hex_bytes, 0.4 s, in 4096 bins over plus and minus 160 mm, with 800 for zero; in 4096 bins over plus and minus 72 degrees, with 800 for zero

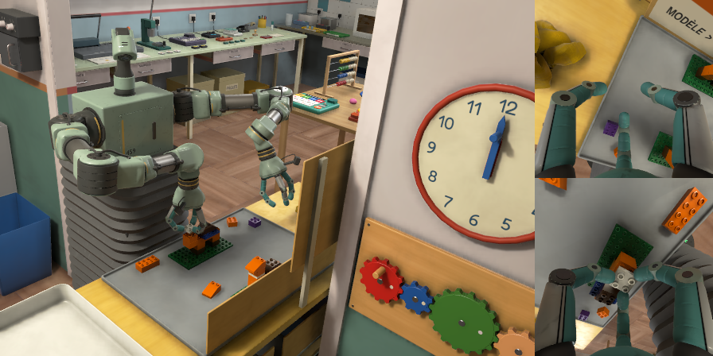R -168 816 1292, 4 100 2, -76 2 65, 31, tips 0 -22 132, 22 11 132, -22 11 132. L 116 789 1469, 40 88 -26, 21 -36 -91, 56, tips 0 36 146, 31 -18 146, -31 -18 147. Base. Camera 1723, 4 44 90, 100 -8 0

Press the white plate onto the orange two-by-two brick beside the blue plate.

7F77FC81A851803813E208008008008008008008008008008008008008008008009B8800800800800800800800800800800800800
